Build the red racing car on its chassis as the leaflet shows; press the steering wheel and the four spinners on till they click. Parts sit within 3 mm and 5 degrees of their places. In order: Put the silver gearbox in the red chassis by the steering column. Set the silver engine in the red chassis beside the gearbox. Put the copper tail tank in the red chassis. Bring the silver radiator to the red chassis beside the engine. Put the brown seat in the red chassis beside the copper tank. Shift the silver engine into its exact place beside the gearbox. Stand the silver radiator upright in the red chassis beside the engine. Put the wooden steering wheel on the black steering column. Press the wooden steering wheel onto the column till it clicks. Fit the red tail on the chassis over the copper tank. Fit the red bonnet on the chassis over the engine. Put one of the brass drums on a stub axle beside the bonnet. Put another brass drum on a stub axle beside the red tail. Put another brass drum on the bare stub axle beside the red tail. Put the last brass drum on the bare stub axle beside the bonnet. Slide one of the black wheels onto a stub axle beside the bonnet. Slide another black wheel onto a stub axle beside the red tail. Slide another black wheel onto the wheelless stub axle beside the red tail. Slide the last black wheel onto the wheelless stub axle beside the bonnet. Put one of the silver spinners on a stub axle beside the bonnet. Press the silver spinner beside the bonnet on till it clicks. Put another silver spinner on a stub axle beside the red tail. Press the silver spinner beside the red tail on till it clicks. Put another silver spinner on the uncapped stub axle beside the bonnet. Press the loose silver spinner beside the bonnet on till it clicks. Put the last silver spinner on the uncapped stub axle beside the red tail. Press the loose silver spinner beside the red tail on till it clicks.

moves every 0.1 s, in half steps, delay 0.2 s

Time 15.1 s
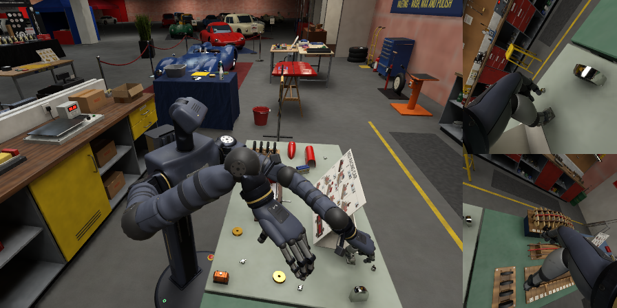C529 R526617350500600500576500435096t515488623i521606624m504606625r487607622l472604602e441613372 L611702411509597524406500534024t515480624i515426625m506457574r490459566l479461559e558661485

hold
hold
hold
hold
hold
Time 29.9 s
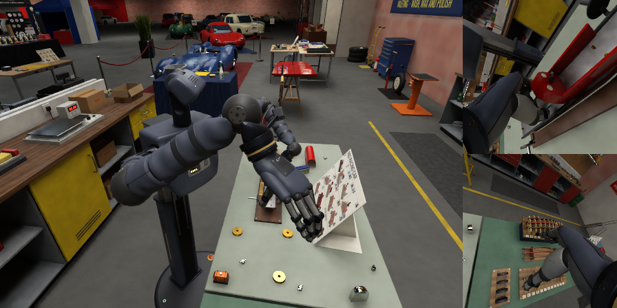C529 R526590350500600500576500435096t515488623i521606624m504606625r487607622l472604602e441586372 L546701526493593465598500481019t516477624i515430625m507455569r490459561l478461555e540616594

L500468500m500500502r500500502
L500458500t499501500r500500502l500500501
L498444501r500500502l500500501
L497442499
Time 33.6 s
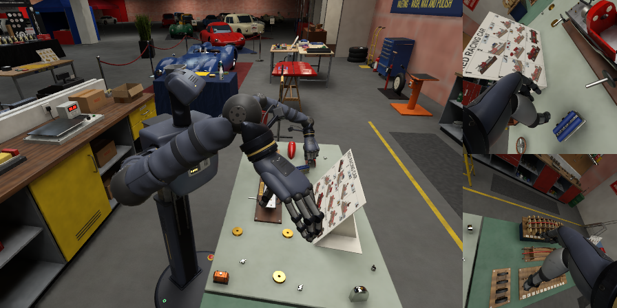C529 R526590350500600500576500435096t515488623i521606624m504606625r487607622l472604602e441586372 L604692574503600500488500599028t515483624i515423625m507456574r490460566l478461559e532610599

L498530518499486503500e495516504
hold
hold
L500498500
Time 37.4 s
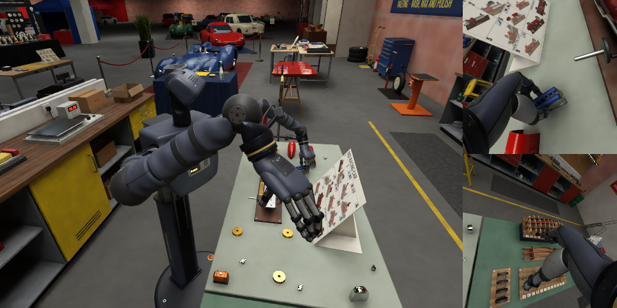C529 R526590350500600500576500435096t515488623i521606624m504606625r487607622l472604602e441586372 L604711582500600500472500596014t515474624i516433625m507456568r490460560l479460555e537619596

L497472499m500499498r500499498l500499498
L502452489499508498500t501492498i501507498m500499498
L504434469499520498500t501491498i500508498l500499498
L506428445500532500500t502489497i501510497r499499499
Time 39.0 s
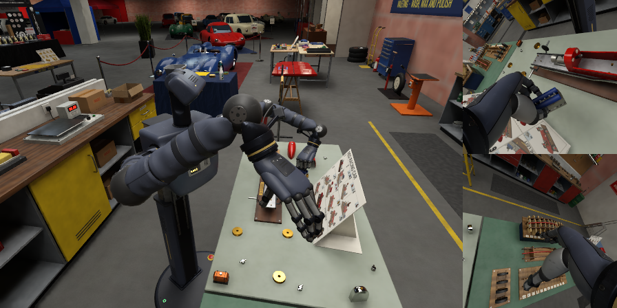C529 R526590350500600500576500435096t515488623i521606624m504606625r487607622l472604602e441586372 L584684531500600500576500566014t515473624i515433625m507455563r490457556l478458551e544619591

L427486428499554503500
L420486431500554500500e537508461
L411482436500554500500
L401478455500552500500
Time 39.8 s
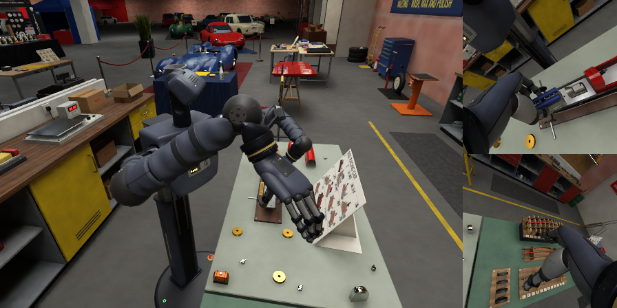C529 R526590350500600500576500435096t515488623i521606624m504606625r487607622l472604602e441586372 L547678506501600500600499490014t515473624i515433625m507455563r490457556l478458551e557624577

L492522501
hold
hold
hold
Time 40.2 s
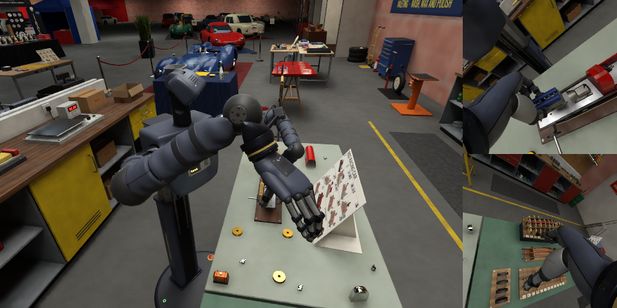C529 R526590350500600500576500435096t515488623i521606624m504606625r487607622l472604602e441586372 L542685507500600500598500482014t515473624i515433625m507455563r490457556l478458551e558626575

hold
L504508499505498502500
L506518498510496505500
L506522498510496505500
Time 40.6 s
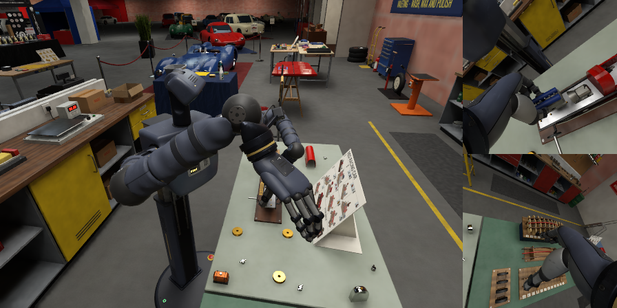C529 R526589350500600500576500435096t515488623i521606624m504606625r487607622l472604602e441586372 L542685507500600500598500482014t515473624i515433625m507455563r490457556l478458551e558626575

L504522499508498504500
L500522500
L498520501
L500516500
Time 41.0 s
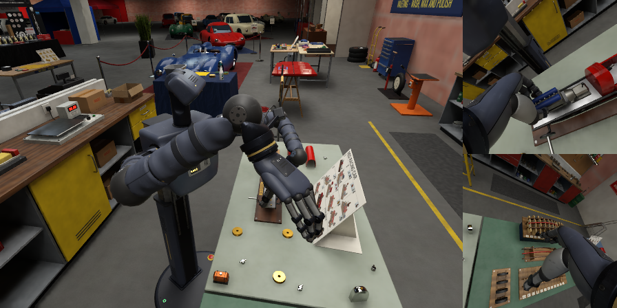C529 R526590350500600500576500435096t515488623i521606624m504606625r487607622l472604602e441586372 L543690507496600507599505485014t515473624i515433625m507455563r490457556l478458551e560628571

L500512500
L500510500
L500508500
L500508500
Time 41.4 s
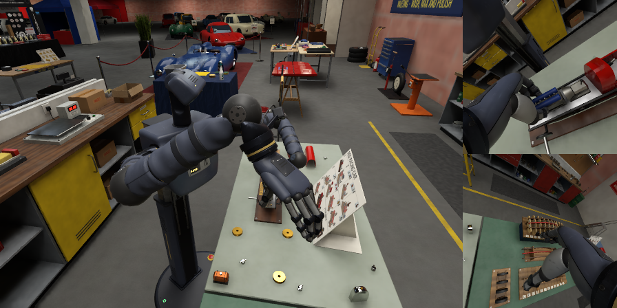C529 R526590350500600500576500435096t515488623i521606624m504606625r487607622l472604602e441586372 L543694507496600507599505485014t515473624i515433625m507455563r490457556l478458551e560629571

L499508498
L499506498
Li502516495
hold
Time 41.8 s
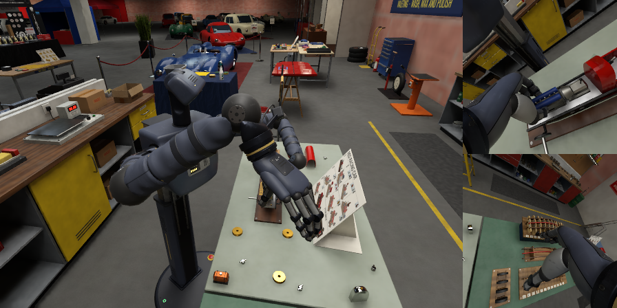C529 R526589350500600500576500435096t515488623i521606624m504606625r487607622l472604602e441586372 L543695507496600507599505485013t516472624i515432625m507455563r490457556l478458551e560630570

hold
Lt500490498i502512497
L501506497t500497499i501504499
Lt500501500i500499500
Lt500502500i500498500
Lt500503500i500497500
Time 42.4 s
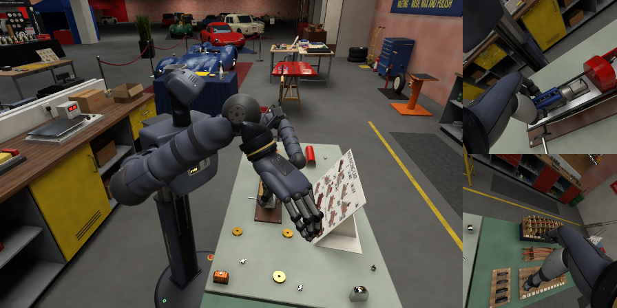C529 R526589350500600500576500435096t515488623i521606624m504606625r487607622l472604602e441586372 L543695507496600507599505485014t516473624i515432625m507455563r490457556l478458551e560630570

Lt500504500i500497500
Li500497500
hold
L498498501
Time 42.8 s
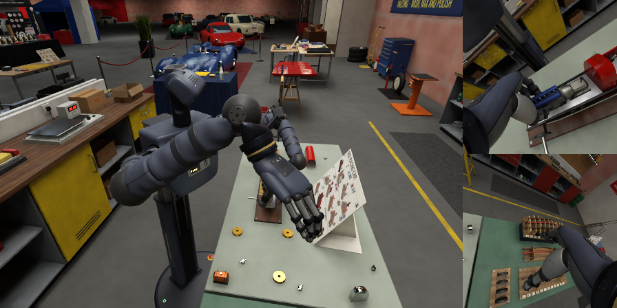C529 R526590350500600500576500435096t515488623i521606624m504606625r487607622l472604602e441586372 L543696506496600507599505485018t516476624i515429625m507455563r490457556l478458551e560630570

L498490501
L500478500e501488502
L500470500t500502500m500501504r500502503l501502502e501484502
L500462500m500501506r500503504l500501503
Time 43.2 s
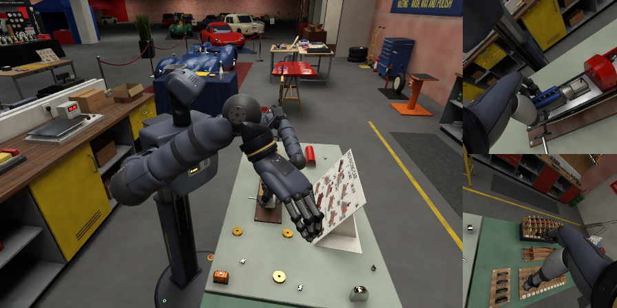C529 R526590350500600500576500435096t515488623i521606624m504606625r487607622l472604602e441586372 L543695506496600507599505485021t516477624i515427625m507455563r490457556l478458551e560630570

L500446500m499500507r500501505l501502506
L500438500t500502501m499500506r500501503l500500504
L500460500m500500505r500500502l500500502
L500488500m500501504r500500502l500500502
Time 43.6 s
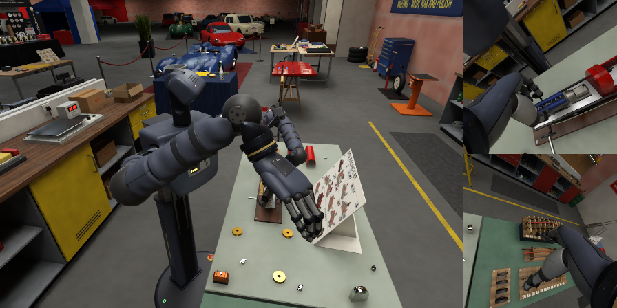C529 R526590350500600500576500435096t515488623i521606624m504606625r487607622l472604602e441586372 L543686506496600507599505485022t516479624i515427625m507456568r490459560l478460554e560627571

Lm500500502r500500502
Lm500500501r500500502
L497500497t500504500i500495501r500500502l500500501
L482504474496498501500t500512500i500487501r500500502
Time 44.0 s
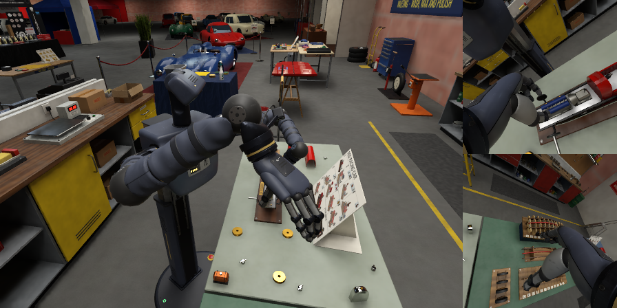C529 R526590350500600500576500435096t515488623i521606624m504606625r487607622l472604602e441586372 L543681506497600507599505485024t516480625i515427625m506457574r490459563l478460558e559626572

L465510449492498501500t500515500i500485500r500500502
L450514425487500500500l501501501
L439518407484502502500e529522434
L434518400480500503500i500498500e527522429
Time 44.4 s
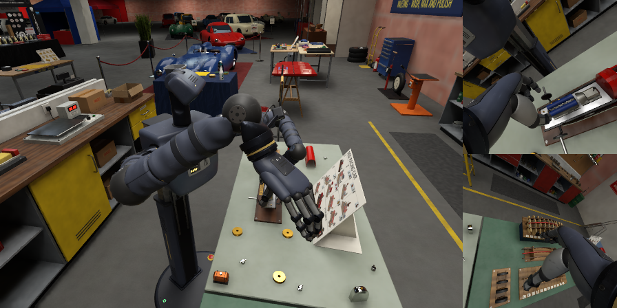C529 R526589350500600500576500435096t515488623i521606624m504606625r487607622l472604602e441586372 L539682501496600504599505485039t515490625i515415626m506456574r490460565l478460559e561627568

L432518399475500502500e522524426
L433520401474500503500
L433520401474500503500
L432520399472498504500
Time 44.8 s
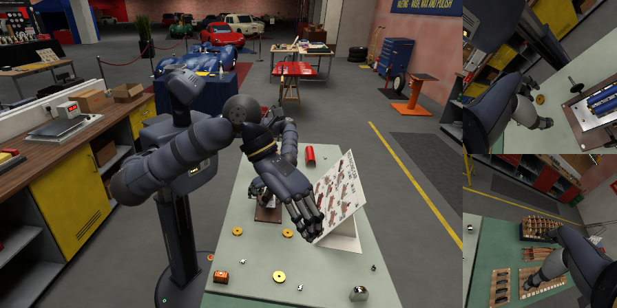C529 R526590350500600500576500435096t515488623i521606624m504606625r487607622l472604602e441586372 L525686479495599490599504484048t516496625i515410625m506456574r490460566l479461560e567632552

L431520397472500504500e501536419
L432520399471500502500e495534415
L434520398473500501500e489536415
L432522399474500503500e480540414
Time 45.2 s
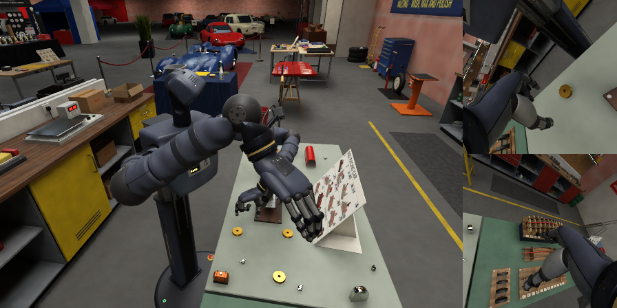C529 R526589350500600500576500435096t515488623i521606624m504606625r487607622l472604602e441586372 L510690456492595471599503483048t516496625i515410625m506456574r490460566l479461560e569641533

L434526398475498502500e474540416
L437530401477498502500e466542417
L443532406479500501500e462540422
L457538422484500502500e463534439
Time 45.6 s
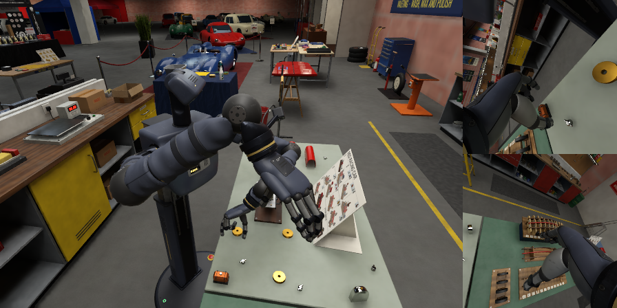C529 R526590350500600500576500435096t515488623i521606624m504606625r487607622l472604602e441586372 L495695433491588454599502483048t516496625i515410625m506456574r490460566l479461560e565649514

L473540442490500501500
L489526470494500500500
L499508492
hold
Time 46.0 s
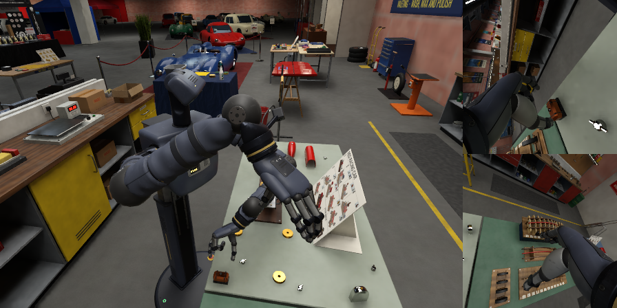C529 R526590350500600500576500435096t515488623i521606624m504606625r487607622l472604602e441586372 L485703415489583445599501483048t516496625i515410625m506456574r490460566l479461560e557656500

hold
hold
hold
L503518484
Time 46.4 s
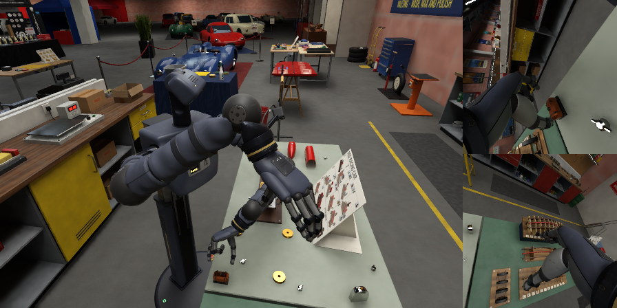C529 R526589350500600500576500435096t515488623i521606624m504606625r487607622l472604602e441586372 L485704414490582444599501483048t516496625i515410625m506456574r490460566l479461560e556657499

L504538471499502498500
L502542470
L497536474
L497530480
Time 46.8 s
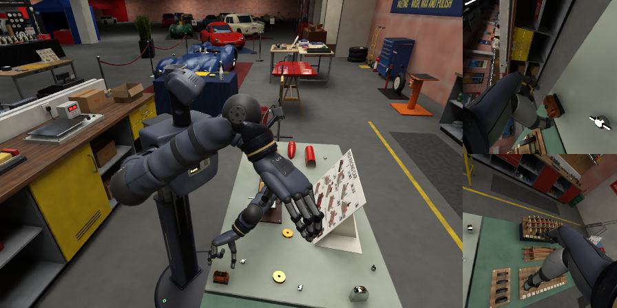C529 R526589350500600500576500435096t515488623i521606624m504606625r487607622l472604602e441586372 L485708411490582444598500483048t516496625i515410625m506456574r490460566l479461560e554659497

L497522486
L500512494
hold
hold
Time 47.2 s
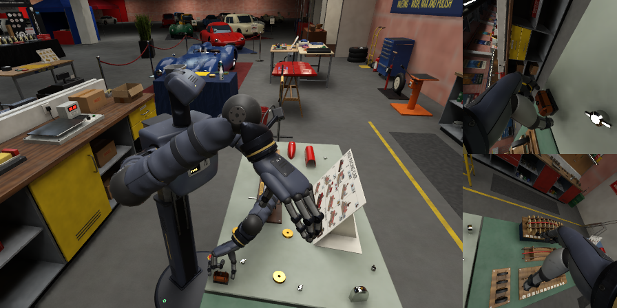C529 R526590350500600500576500435096t515488623i521606624m504606625r487607622l472604602e441586372 L484715406490582444598500482048t516496625i515410625m506456574r490460566l479461560e550663494

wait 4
L498498501
hold
L500500500
hold
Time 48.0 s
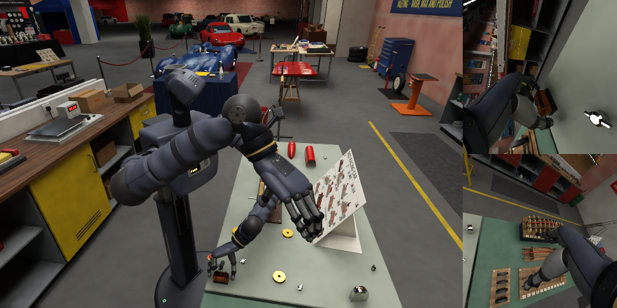C529 R526590350500600500576500435096t515488623i521606624m504606625r487607622l472604602e441586372 L484715406490582443598500482048t516496625i515410625m506456574r490460566l479461560e550663494

Lt500497500i500504500
Li500505500
Lt500497500i500505500
Lt500497500i500505500
Lt500497500i500505500
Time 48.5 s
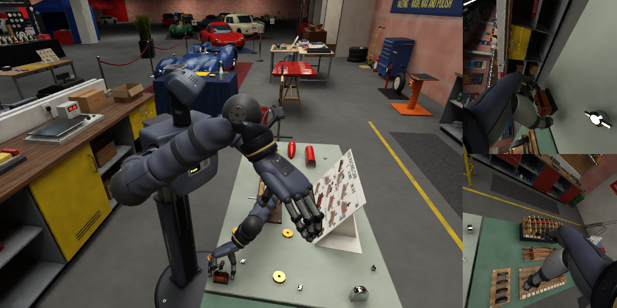C529 R526590350500600500576500435096t515488623i521606624m504606625r487607622l472604602e441586372 L484715406490582443598500482043t516494625i515414625m506456574r490460566l479461560e550663494

Li500505500
Lt500497500i500505500
Li500505500
Lt500497500i500505500
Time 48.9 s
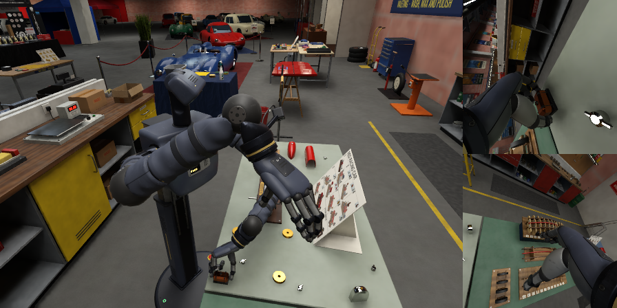C529 R526590350500600500576500435096t515488623i521606624m504606625r487607622l472604602e441586372 L484715406490582443598500482038t516491625i515419625m506456574r490460566l479461560e550663494

Lt500499500i500502500
Lt500493499i501507499m500500499r500500499l500500499
Lt500487499i501512498m500500497r500500497l500500497
Lt500485499i501514498l501500497
Lt500484499i501515498m500500497r500500497
Lt501484498m500500497r500500497l501499497
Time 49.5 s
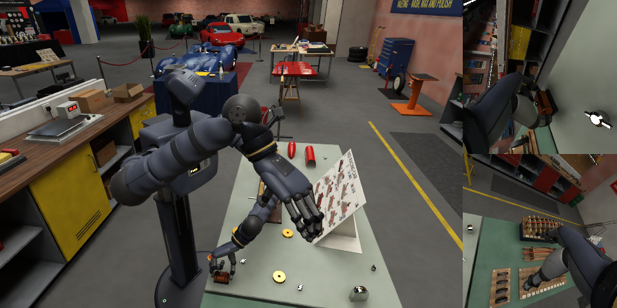C529 R526590350500600500576500435096t515488623i521606624m504606625r487607622l472604602e441586372 L484715406490582443598500482034t515489624i515423625m506456572r490460564l479461558e550663494

Lm500500497
Lm500500497r500500497
L500496500i502516497m500500497r500500497l500500498
L498480501
L497458499498498505500m500500497r500499497l500500498
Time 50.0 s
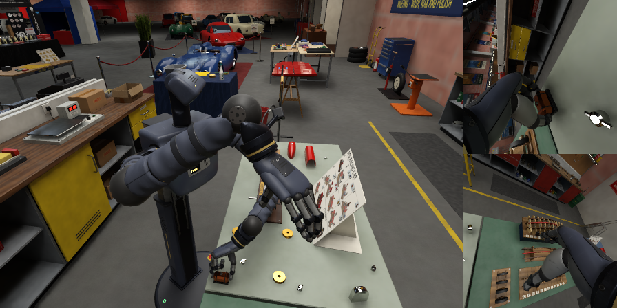C529 R526590350500600500576500435096t515488623i521606624m504606625r487607622l472604602e441586372 L484715406490582443598500482034t515488624i515423626m506456567r490460560l479460554e550663494

L494436496492498513500
L492418494487498522500e514492516
L494398496482494528500m500499498r499499499l500499499
L503384497477492532500
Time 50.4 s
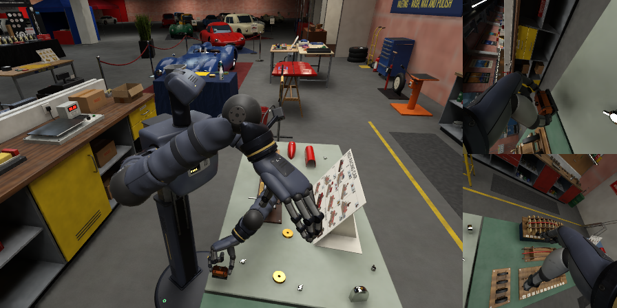C529 R526590350500600500576500435096t515488623i521606624m504606625r487607622l472604602e441586372 L483704405485579440598506483034t515489624i516423625m506456564r490459557l479460552e552661495

L515380501475492530500
L525382506474492528500r500498499l500499499e514506544
L534386513473492527500e513506548
L543388519473490525500e510510552
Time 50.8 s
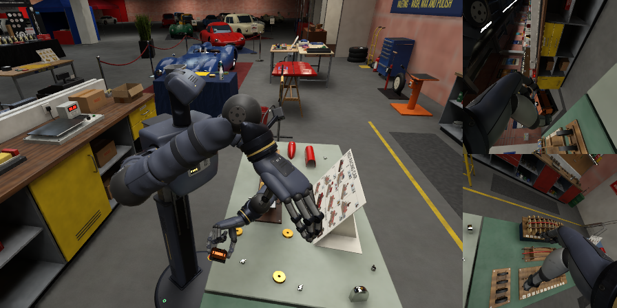C529 R526590350500600500576500435096t515488623i521606624m504606625r487607622l472604602e441586372 L485678404473562427596525486034t515489624i516423625m506455563r490458556l478459551e555662502

L552394526472488523500e508512557
L556398533471488519500e505514560
L560404542472488516500e501514563
L563410550471488515500e498514565
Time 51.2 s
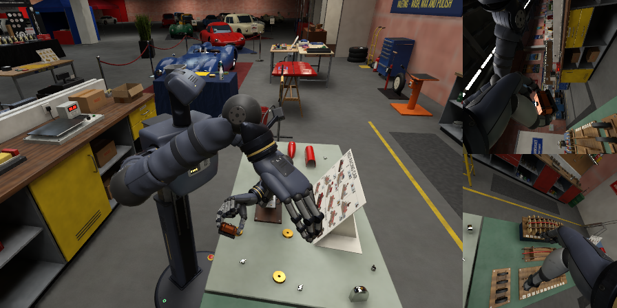C529 R526590350500600500576500435096t515488623i521606624m504606625r487607622l472604602e441586372 L496650409471538412591540487034t515489624i516423625m506455563r490457556l478458550e558664517

L563414558472486512500
L562420565474486509500
L559426575473486508500
L557432582474486505500e482512579
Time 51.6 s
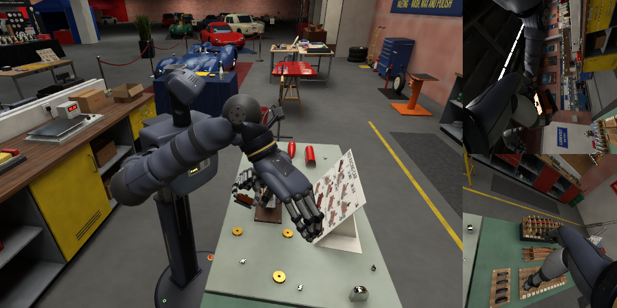C529 R526590350500600500576500435096t515488623i521606624m504606625r487607622l472604602e441586372 L509632420477519405588545487034t515489624i516423625m506455563r490457556l478458550e558665528

L553440589475486501500e479506584
L548448598477486500500e470508589
L544460605482486498500e458510596
L544476610486486497500
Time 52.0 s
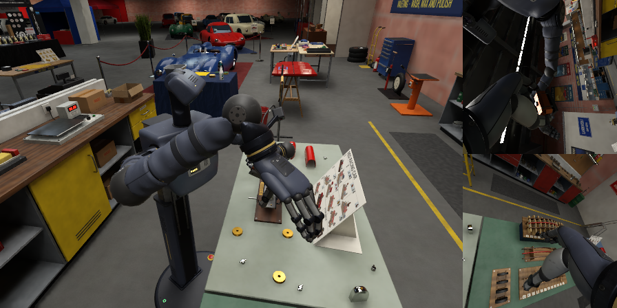C529 R526590350500600500576500435096t515488623i521606624m504606625r487607622l472604602e441586372 L521616439487500401589545488034t515489624i516423625m506455563r490457556l478458550e554667546

L547506606494484496500e418536580
L554534597504480499500e403550562
L563556586511478502500e403536562
L565570574517474505500e408516565
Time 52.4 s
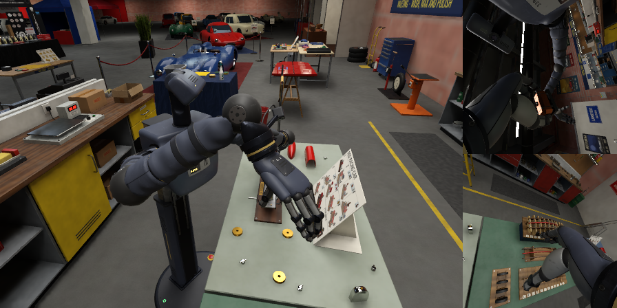C529 R526589350500600500576500435096t515488623i521606624m504606625r487607622l472604602e441586372 L532614463499493400591542496034t515489624i516423625m506455563r490457556l478458550e541671566

L563578569521472505500e415506558
L561582569524472506500e418500551
L557582571525472506500e421494545
L552582573528470507500e423490540
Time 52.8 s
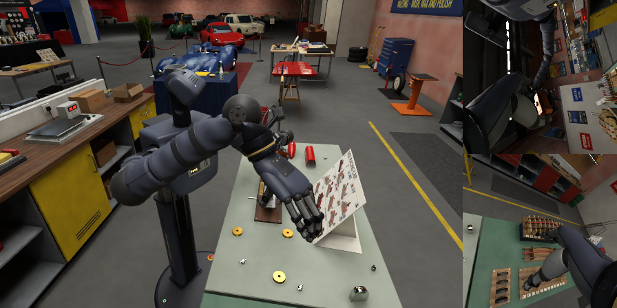C529 R526590350500600500576500435096t515488623i521606624m504606625r487607622l472604602e441586372 L546629479518506402588544519034t515489624i516423625m506455563r490457556l478458550e521677580

L547584579529470509500e424486538
L541582583529472509500e427482535
L533576586529472509500e430480529
L526574590529470509500e430478525
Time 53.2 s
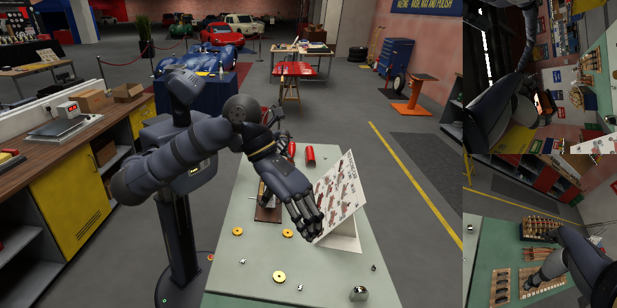C529 R526590350500600500576500435096t515488623i521606624m504606625r487607622l472604602e441586372 L558648497538526411578542546034t515489624i516423625m506455563r490457556l478458550e504675589

L519572595529472511500e432474524
L514568597529472511500e435470521
L506562600529474511500e438478512
L501558604530474513500e442494498
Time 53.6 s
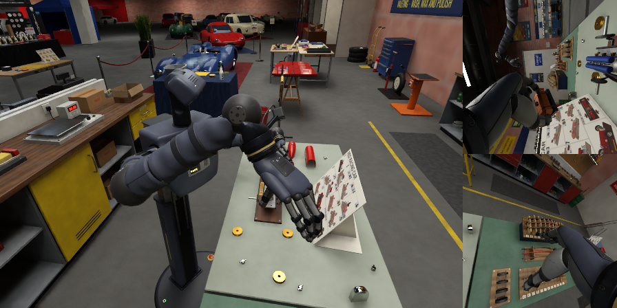C529 R526590350500600500576500435096t515488623i521606624m504606625r487607622l472604602e441586372 L564665518553547429563534570034t515489624i516423625m506455563r490457556l478458550e488670594

L494552606530474513500e445510484
L487550607528474513500e450508484
L481546607528474513500t502484499i501515498e453508483
L475540607528474513500e458510479
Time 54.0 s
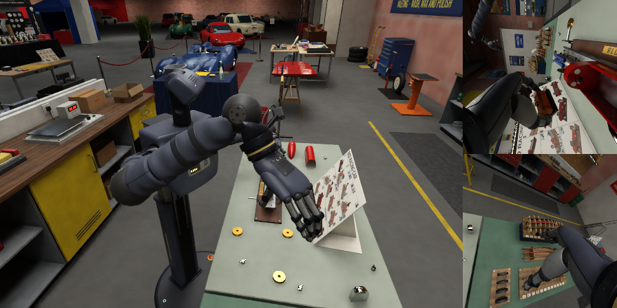C529 R526590350500600500576500435096t515488623i521606624m504606625r487607622l472604602e441586372 L564678542560565453545522587034t515489624i516423625m506455563r490457556l478458550e475669594

L470534604527474516500e464506481
L467532599524476515500e474512480
L472534576519482510500e478514480
L481536547513488508500
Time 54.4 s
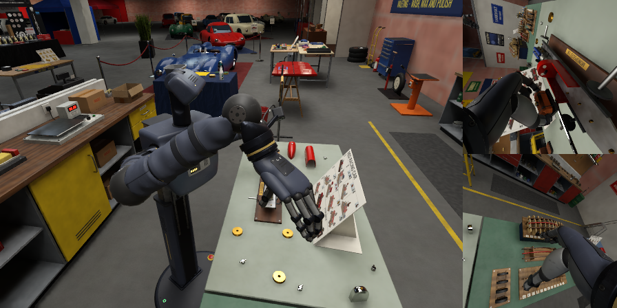C529 R526589350500600500576500435096t515488623i521606624m504606625r487607622l472604602e441585372 L557687567559578479525507597034t517489625i515423626m506455563r490457556l478458550e466670590

L491522522
hold
L500500500
hold
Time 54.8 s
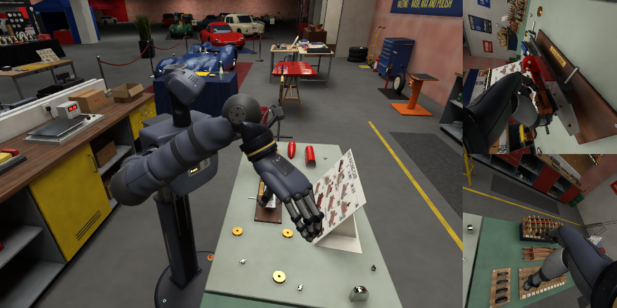C529 R526590350500600500576500435096t515488623i521606624m504606625r487607622l472604602e441586372 L554694577556582490518500598034t517489625i515423626m506455563r490457556l478458550e462672587

L499500498
L501510496502500499500t499485498
L502518495504502499500
L501518496
L499516498
L500512500
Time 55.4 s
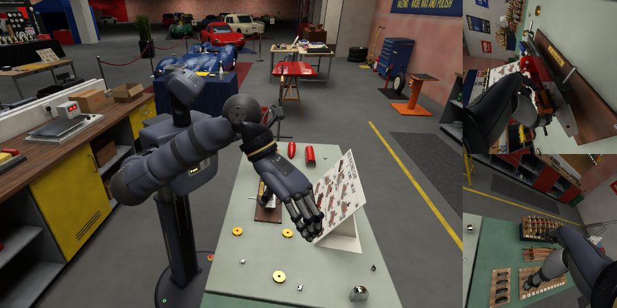C529 R526589350500600500576500435096t515488623i521606624m504606625r487607622l472604602e441586372 L554696576557582490518499598034t516489625i515423626m506455563r490457556l478458550e462672586

L500510500
L500508500
L500508500
hold
